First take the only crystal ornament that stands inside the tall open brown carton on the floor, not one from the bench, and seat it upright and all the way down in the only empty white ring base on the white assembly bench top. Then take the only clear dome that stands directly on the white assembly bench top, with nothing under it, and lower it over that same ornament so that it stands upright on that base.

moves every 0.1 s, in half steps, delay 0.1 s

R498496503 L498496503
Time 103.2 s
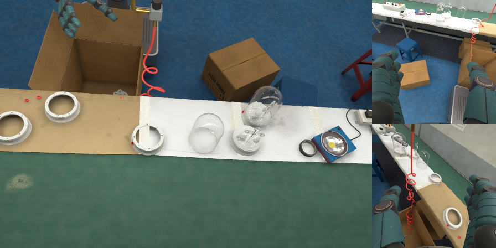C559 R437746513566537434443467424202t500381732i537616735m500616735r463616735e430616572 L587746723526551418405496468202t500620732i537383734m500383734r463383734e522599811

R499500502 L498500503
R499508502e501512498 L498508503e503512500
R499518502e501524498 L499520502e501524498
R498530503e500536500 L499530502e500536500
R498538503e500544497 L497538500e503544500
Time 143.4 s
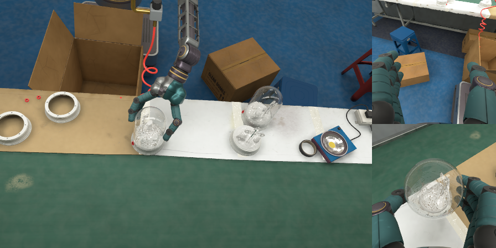C559 R508800421462569438415500552146t500411732i537580734m500585734r463583734e524726584 L587799723526552418405496468202t500620732i537383734m500383734r463383734e522652812

Rt500489500i500517500m500513500r500513500
Rt500488500i500516500m500513500r500513500
Rt500493500m500506500
Rm500501500
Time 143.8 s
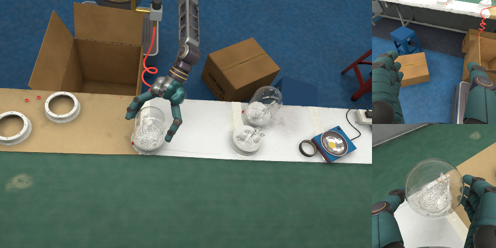C559 R508799421462569438415500552171t500400732i537597735m500599735r463597734e525726585 L587799723526552418405496468202t500620732i537383734m500383734r463383734e522652812

Ri500501500
R498494503
hold
R501484508t500495500i500504500m500504500r500505500
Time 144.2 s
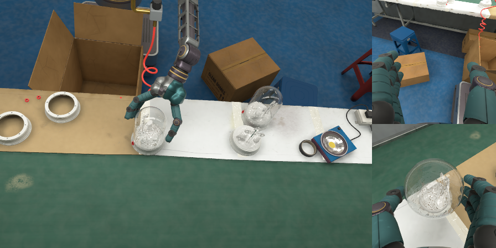C559 R508799421462569438415500552172t500399732i537599735m500599735r463598734e525726585 L587799723526552418405496468202t500620732i537383734m500383734r463383734e522652812

R508466516t500492501i500510500m500510500r500510500
R517444527t500486500i500514500m500509501r500514500
R521428535t500486500i500508501m500513500r500507501
R525422541i500508500r500508500
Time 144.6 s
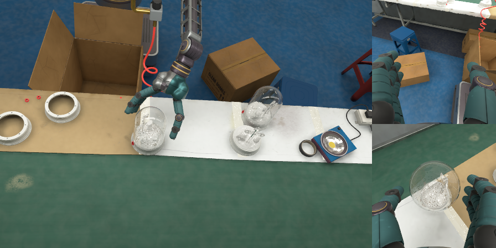C559 R511792424463568437414501551194t500387732i537612735m500609735r463611734e528721588 L587799723526551418405496468202t500620732i537383734m500383734r463383734e522652812

R523418542
R524420545
R522418544e521464535
R524420545e519468534
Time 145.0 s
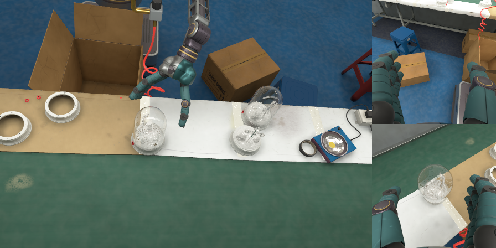C559 R516777433463568437414501551202t500380732i537617735m500617735r463617734e534710597 L587799723525551418405496468202t500620732i537383734m500383734r463383734e522652812

R522420544e518472533
R519428541e513472530
R515438534e509478522
R509460524
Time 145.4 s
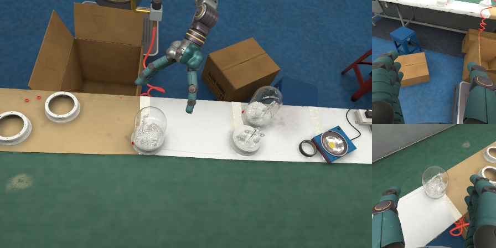C559 R521763441463569437414501551202t500380732i537617735m500617735r463617734e539701606 L587799723526551418405496468202t500620732i537383734m500383734r463383734e522652812

R503478510
hold
R497496500
R498496503
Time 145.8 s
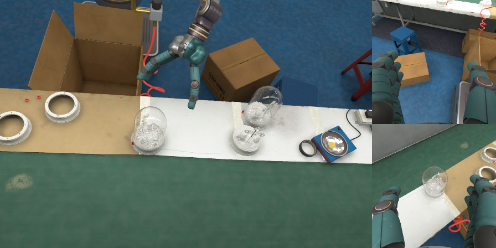C559 R522759443462569438415500552202t500380732i537617735m500617735r463617734e539698608 L587799723526552418405496468202t500620732i537383734m500383734r463383734e522652812

hold
hold
hold
hold
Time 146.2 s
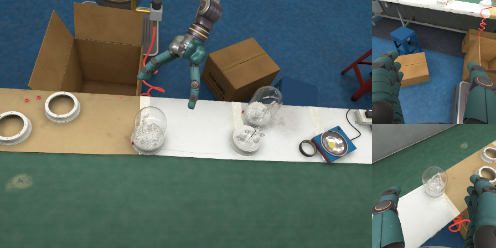C559 R522759443462569438415500552202t500380732i537617735m500617735r463617734e539698608 L587799723526552418405496468202t500620732i537383734m500383734r463383734e522652812

hold
hold
hold
hold
